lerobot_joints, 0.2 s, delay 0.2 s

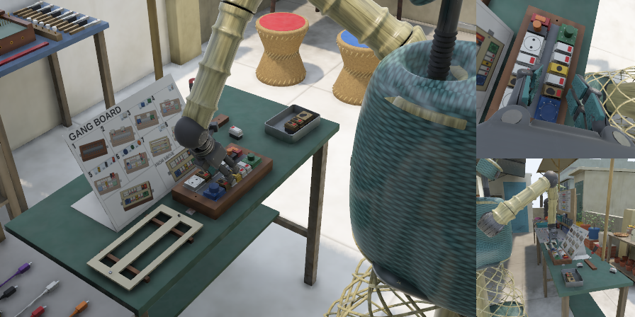R joints 128 -5 37 111 -56 -65 -4, 577 -6 897, -7 -53 -85, -99 13 -1, 56. Torso joints 641. Base. Camera -111 1146 1905, 39 -71 -59, -88 -47 -2
{"j1.pos": 127.8, "j2.pos": -5.3, "j3.pos": 37.4, "j4.pos": 110.8, "j5.pos": -56.5, "j6.pos": -65.4, "j7.pos": -3.7, "grip.pos": 50, "t1.pos": 640.9, "forward.pos": 0.0, "left.pos": 0.0, "turn_left.pos": 0.0}

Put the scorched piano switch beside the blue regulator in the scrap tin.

{"j1.pos": 126.0, "j2.pos": -6.7, "j3.pos": 36.3, "j4.pos": 110.4, "j5.pos": -57.1, "j6.pos": -63.5, "j7.pos": -2.5, "grip.pos": 50, "t1.pos": 641.1, "forward.pos": 0.0, "left.pos": 0.0, "turn_left.pos": 0.0}
